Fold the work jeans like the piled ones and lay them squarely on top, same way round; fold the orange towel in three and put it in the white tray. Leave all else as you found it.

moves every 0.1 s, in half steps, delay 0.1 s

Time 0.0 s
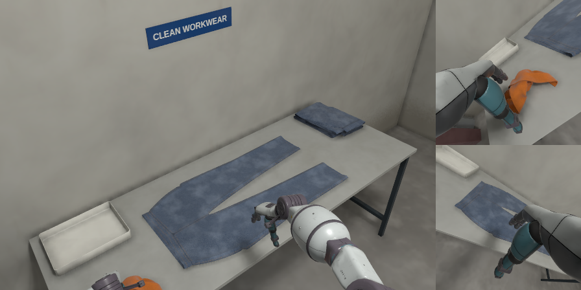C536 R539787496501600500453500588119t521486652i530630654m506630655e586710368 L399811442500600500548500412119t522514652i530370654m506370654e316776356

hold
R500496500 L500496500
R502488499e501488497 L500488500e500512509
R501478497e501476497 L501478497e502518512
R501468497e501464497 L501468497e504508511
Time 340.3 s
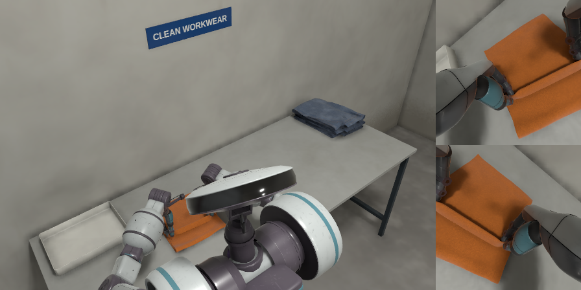C536 R481842575523592468452539578000t521547653i534562655m506565653e580787515 L432842544523592468548461422000t520453654i531434654m506436654e405787429

R497500506
L498502501
hold
hold
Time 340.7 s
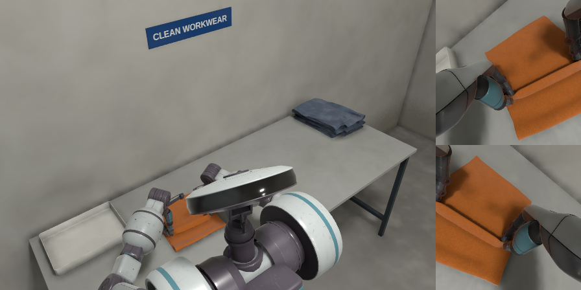C536 R480842576523592469452538579000t521547653i534562655m506565653e579787515 L432842545522593469549462421000t520453654i531434654m506436654e405787429

R500500500501500502500t503526489i495484493m501495497 L500500500501500502500t504473489i498513494m500506497
R498498501t501509496i496498498m500506500 L498498501502500504500t502491495i498499498m500494499
R499496503504500503500t500489499i496518500m500516501 L498496501504500503500t501511499i499484501m500481501
R499494503506500503500t501482500i498523500m500517501 L497494504505500504500t502519500i500479501m500483500
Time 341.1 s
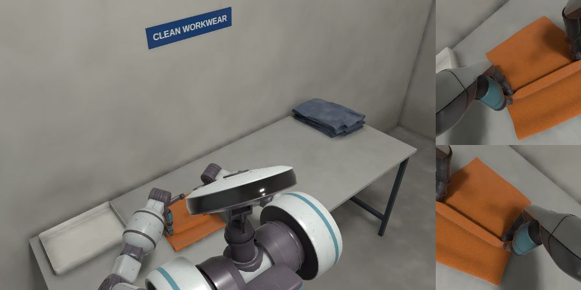C536 R479841576522593471451536579003t520546652i531567655m506572653e580787515 L431841546521593471549464421004t521453652i530429653m506429653e404787429

R499496503506500503500t501479501i498524499m500518501 L497496504505500504500t501522501i500480501m500482501
R498496501505500504500t500488501i499512500m500510501 L499494503505500504500t500512501i500491501m500491501
R499496503t500497500i500503500m500504500 L498496501504500503500t500503500i500498500m500495501
R499498503504500503500e508494502 L499498503503500501500
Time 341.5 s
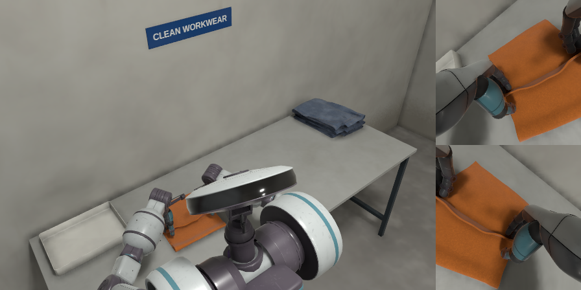C536 R479840577519595474450532580041t521527653i530589655m506588654e581787514 L431840546518595474550468420041t521473653i530411655m506412655e404787428

Rt500501500i500499500 L499498503503500501500i500501500
R498500501
R496500502501500502500 L499500503504500503500
R496500505504500503500 L497500506504500503500
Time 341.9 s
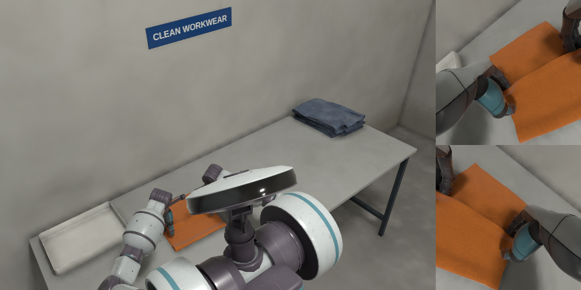C536 R478840578518595475450531581040t521528653i530588655m506588654e582787514 L430840547517595476550470419040t522472653i530412655m506412655e404787427

R496500509505500504500 L496500509505500504500
R494498510507500505500 L494498510506500503500
R493498513507500505500 L492498511507500505500
R492498514507500505500 L490498515508500507500
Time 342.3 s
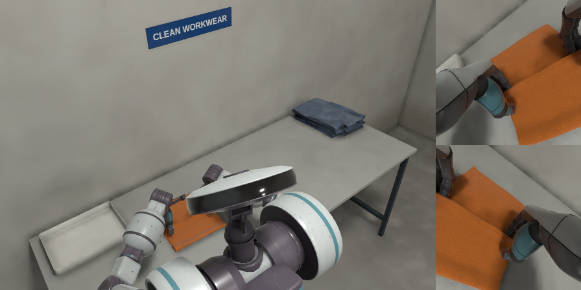C536 R477840580515597480449525582040t521528653i530588655m506588654e583787514 L429840549515597479551475418040t522472653i530412655m506412655e403787427

R489498517508500507500 L490498519510500506500
R486498521511500508500 L486498521510500506500
R485498526511500508500 L486498524511500508500
R481496528511500508500 L483496527511500508500
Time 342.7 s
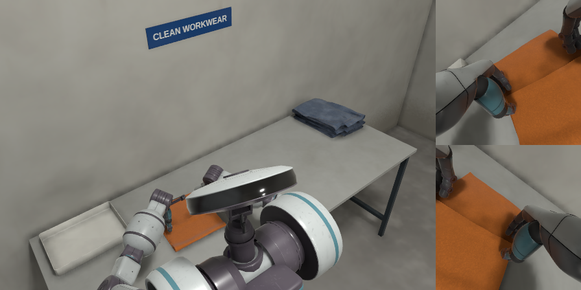C536 R474840585511598486448517584040t521528653i530588655m506588654e582788513 L426839554510599486552483416040t522472653i530412655m506412655e404787428

R480494531511500508500 L480496531511500508500
R479492532511500508500 L477494533511500508500
R478490535511500508500 L479492537511500508500e499488514
R477492537509500509500 L477492537508500507500
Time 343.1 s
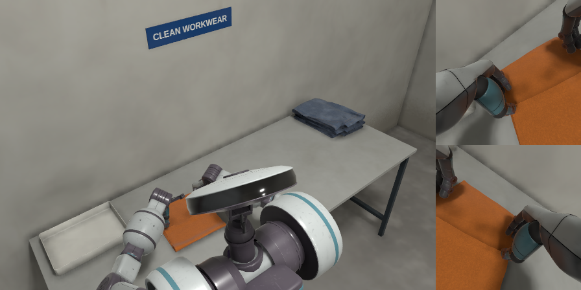C536 R470838592506600494447508585040t521528653i530588655m506588654e579788514 L422838561505600494553492415040t522472653i530412655m506412655e404785430

R476492536507500505500 L477490537507500505500
R477490537506500503500 L476490536506500503500
R475488538 L476490536505500504500
R475490538504500503500 L477490537
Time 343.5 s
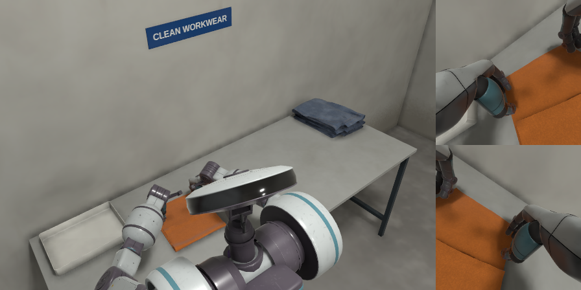C536 R465836600503600497447504585040t521528653i530588655m506588654e573787516 L417836569502600497553497415040t522472653i530412655m506412655e405782435

R476492536 L477490537504500503500
R478492535504500503500 L478494535
R479492532 L480492534
R480490531 L480490531
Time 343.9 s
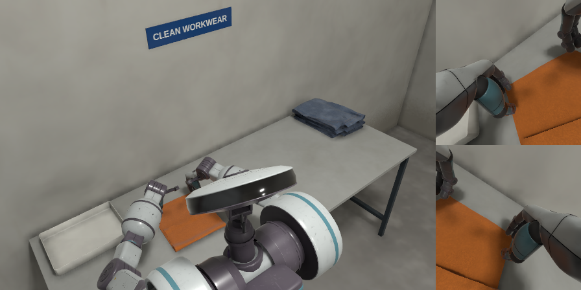C536 R460834607501600499447502585040t521528653i530588655m506588654e566785519 L412834577501600498553498415040t522472653i530412655m506412655e407778441

R483492527 L483492527503500501500
R484494525 L486496524e502482517
R486496521 L486494521
R490494519 L489494517
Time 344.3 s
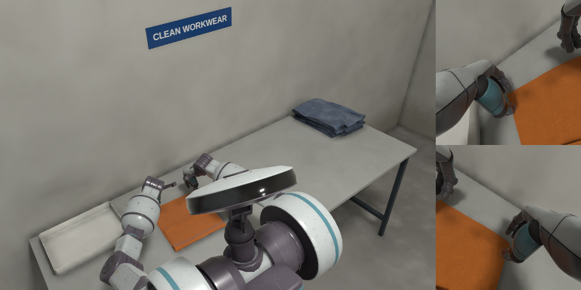C536 R457833613501600499447502585040t521528653i530588655m506588654e561783521 L408833582500600499553499415040t522472653i530412655m506412655e409774445

R492496514501500502500 L493498513
R493498508 L494496510
R495496507 L495496507
L496498505
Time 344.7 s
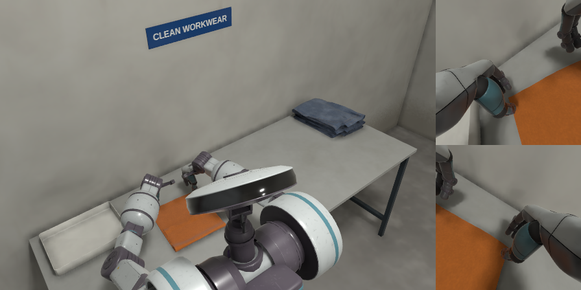C536 R455833615501600499447501585040t521528653i530588655m506588654e558782522 L407832584500600500553499415040t522472653i530412655m506412655e410773447

R498500501
hold
hold
hold
R503512501500502500500 L500514500
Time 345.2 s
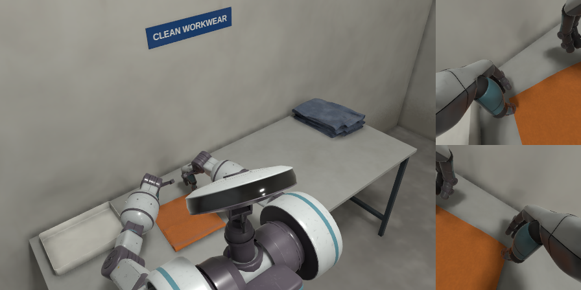C536 R455832615501600499447501585040t521528653i530588655m506588654e558782522 L407832584500600500553500415040t522472653i530412655m506412655e410773447

R504526500500504500500 L500526500
R505540497500504500500e503510494 L500540500
R505542497502504499500e502510492 L499542503
R506540499502504499500e500510491 L501540502
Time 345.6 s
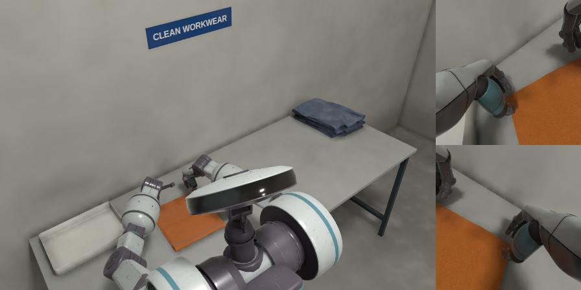C536 R456839615501600500449501586040t521528653i530588655m506588654e558784520 L407840585500600499553499415040t522472653i530412655m506412655e412774448

R504534498 L502532499
R502520499500502500500 L501520497
L500508500
hold
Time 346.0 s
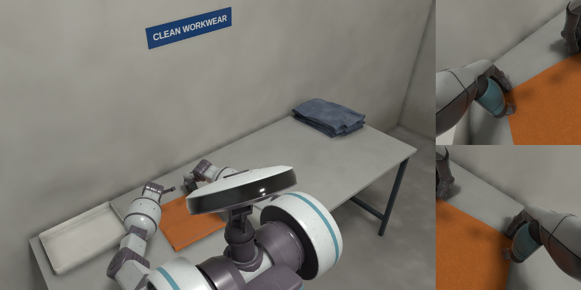C536 R456844615501600500450501587040t521528653i530588655m506588654e558785519 L407844585500600500553499415040t522472653i530412655m506412655e414776448

hold
hold
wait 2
R501500502
R502504499 L500504500
